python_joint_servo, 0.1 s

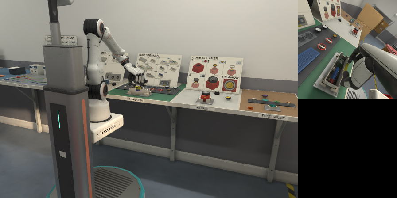R joints -15 -3 124 -65 81 95, 491 -33 63, 6 -1 -100, 11 -99 2, 22, tips 24 37 155, 24 97 157, 9 62 94, -14 60 83, -31 58 76. Torso joints 350. Base. Camera -1007 -927 493, 84 45 -29, 47 -88 0
arm.servo_j([-0.256, -0.055, 2.160, -1.128, 1.421, 1.652])
arm.gripper.move(0.022)
arm.move_thumb(0.024, 0.037, 0.155)
arm.move_index(0.024, 0.097, 0.157)
arm.move_middle(0.009, 0.062, 0.094)
arm.move_ring(-0.014, 0.060, 0.083)
arm.move_little(-0.031, 0.058, 0.076)
torso.move(0.350)
base.move(0.000, 0.000, 0.000)

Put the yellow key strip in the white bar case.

arm.servo_j([-0.257, -0.052, 2.162, -1.128, 1.417, 1.658])
arm.gripper.move(0.007)
arm.move_thumb(0.024, 0.040, 0.154)
arm.move_index(0.024, 0.093, 0.156)
arm.move_ring(-0.015, 0.060, 0.083)
arm.move_little(-0.030, 0.058, 0.075)
